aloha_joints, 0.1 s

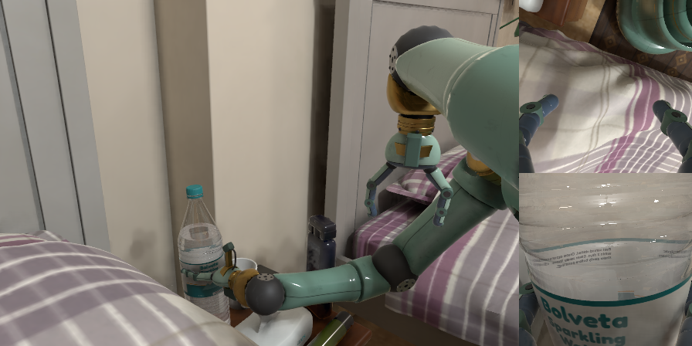R joints 41 13 -22 74 118 65 -7, 586 -286 179, 67 -74 -9, -74 -67 0, 78, tips 0 -41 97, 0 48 96. L joints 130 23 -81 115 -61 96 -107, 317 -4 409, 0 0 -100, -92 40 0, 61, tips 0 36 96, 0 -35 97. Torso joints 129. Camera 504 416 605, -4 -95 -32, -100 4 0
[2.276, 0.394, -1.414, 2.015, -1.059, 1.672, -1.870, 0.73, 0.000, 0.036, 0.096, 0.000, -0.035, 0.097, 0.716, 0.230, -0.378, 1.293, 2.066, 1.135, -0.129, 0.94, 0.000, -0.041, 0.097, 0.000, 0.048, 0.096, 0.129]

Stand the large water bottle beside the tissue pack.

[2.275, 0.394, -1.414, 2.017, -1.059, 1.671, -1.869, 0.74, 0.000, 0.037, 0.096, 0.000, -0.036, 0.097, 0.716, 0.230, -0.376, 1.302, 2.068, 1.137, -0.139, 0.76, 0.000, 0.006, 0.083, 0.000, -0.022, 0.077, 0.130]
